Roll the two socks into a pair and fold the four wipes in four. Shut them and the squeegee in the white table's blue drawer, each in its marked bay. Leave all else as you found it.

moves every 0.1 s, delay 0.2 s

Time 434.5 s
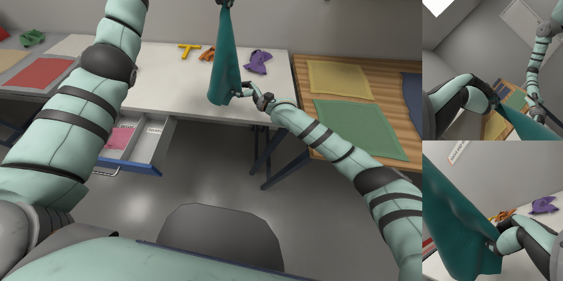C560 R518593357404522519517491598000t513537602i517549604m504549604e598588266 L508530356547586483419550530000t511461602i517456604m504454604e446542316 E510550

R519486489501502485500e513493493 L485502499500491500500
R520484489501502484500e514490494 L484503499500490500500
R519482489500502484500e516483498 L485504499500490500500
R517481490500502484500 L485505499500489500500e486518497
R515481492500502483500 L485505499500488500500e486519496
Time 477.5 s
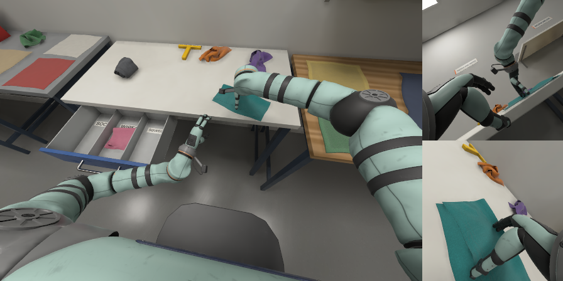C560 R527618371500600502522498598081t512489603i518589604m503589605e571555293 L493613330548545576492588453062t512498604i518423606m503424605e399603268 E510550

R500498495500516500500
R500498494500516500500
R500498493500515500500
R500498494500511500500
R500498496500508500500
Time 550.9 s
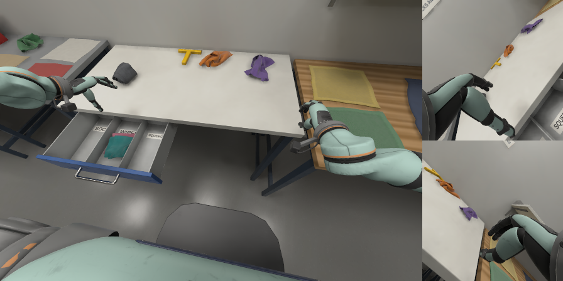C559 R570590321510584553515446583030t513518604i518561605m503561605e629557242 L403588348509597524467526409081t512510603i518412605m503411605e387502262 E510550

B561515500
B562515500
B561515501
B557514501
B551512500
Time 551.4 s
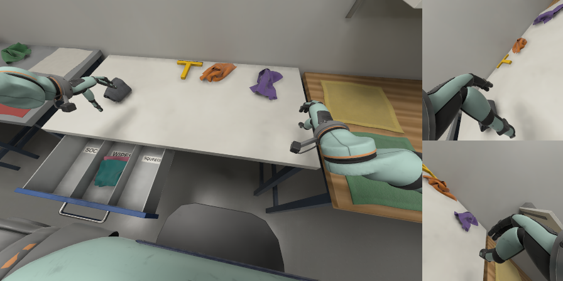C560 R570590320510585552515447583030t513518604i518561605m503561605e629557239 L403588347509597524467526409081t512510603i518412605m503411605e387501260 E510550

R500498497500500501500 B544511500
R501498496 B535509500
B525506500
B514503500
hold
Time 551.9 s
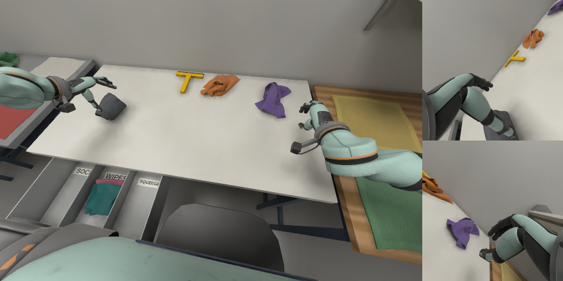C560 R570590319509585552515447584030t513518604i518561605m503561605e629557240 L403588346509597524467525409081t512510603i518412605m503411605e387501260 E510550

hold
hold
hold
hold
hold
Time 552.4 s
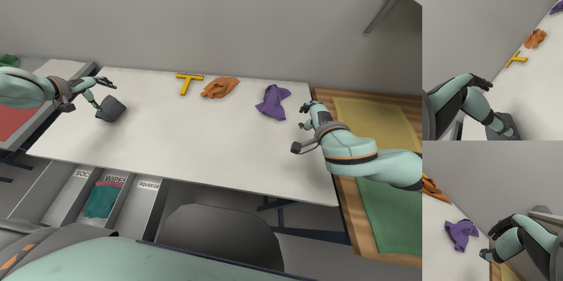C559 R570590320509585552515447583030t513518604i518561605m503561605e629557244 L403587347509597524467526409081t512510603i518412605m503411605e387501264 E510550

hold
hold
hold
hold
hold
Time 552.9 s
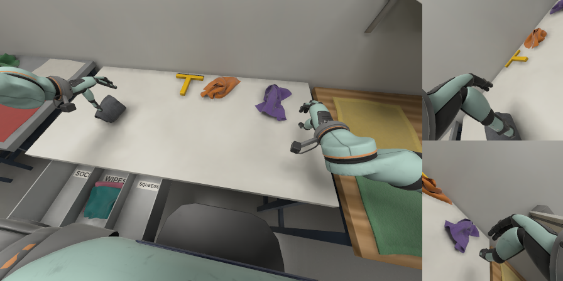C560 R570590320509585552515447583030t513518604i518561605m503561605e629557243 L403588347509597524467526409081t512510603i518412605m503411605e387501263 E510550

E505496
E515486
E522478
E519481
hold
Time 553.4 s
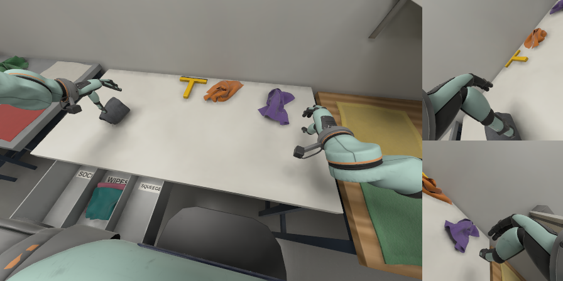C558 R573591317511585552518447583030t513518604i518561605m503561605e629558238 L407588350510597524464526410081t512510603i518412605m503411605e388502266 E512548

hold
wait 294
Lt501503499i500495498m501498499
Lt501510496i500488494m501493496
Lt500516491i500483490m500487492
Lt499517488i500483488m500485490
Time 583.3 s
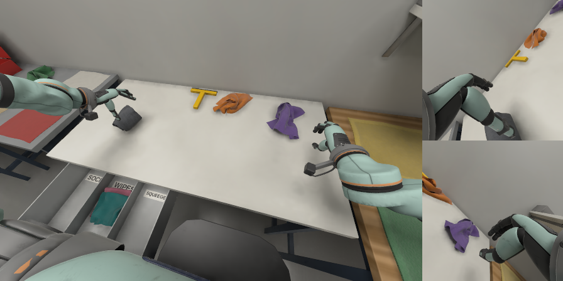C554 R578592313514585551523447582030t513518604i518561605m503561605e629559230 L413589354511597523459526412081t512511603i518411604m503410605e390503271 E515545

Lt498511490i500486489m500486489
Lt500506493i500490491
Li500497496m500495496
hold
Li500501500
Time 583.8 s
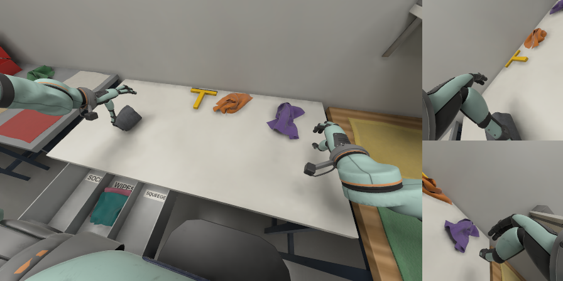C554 R578592313514585551523447582030t513518604i518561605m503561605e629559230 L413589354511597523459526412081t512530590i518390591m504391592e390503271 E515545

Le487511494
Le479518489
Le483516491
Le489511495
Le492508497
